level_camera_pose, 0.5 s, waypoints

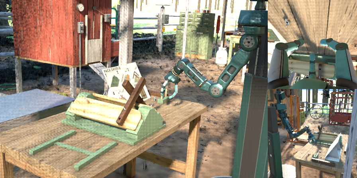R 229 540 2013, -33 93 -13, 32 -1 -95, 54, tips 0 -36 153, 31 18 152, -31 18 153. Base. Camera 641, 1 25 97, 100 -4 0
R557635753467593487532499405054t500500500i500500500m500500500 B500500500

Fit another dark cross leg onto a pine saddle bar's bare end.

R557635754467594487532499405055 B605488371
